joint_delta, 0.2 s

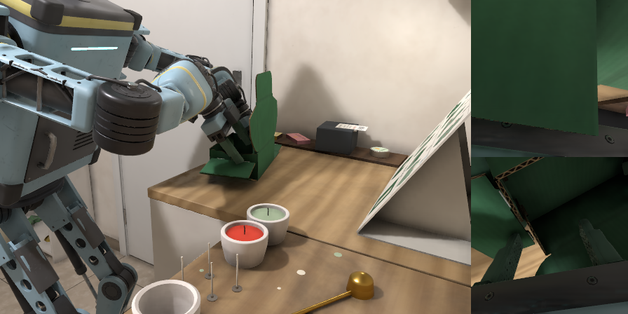R joints 97 5 -86 103 41 -83 106, 476 109 925, 52 27 -81, 7 94 35, 71. L joints 80 65 -76 124 35 -64 64, 508 284 872, 62 -5 -79, 8 100 0, 2. Torso joints 432. Base. Camera 678 -758 1185, -24 92 -30, 97 25 1

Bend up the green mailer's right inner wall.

R507461475448516464471475 L491493493488494510500498 B500500500
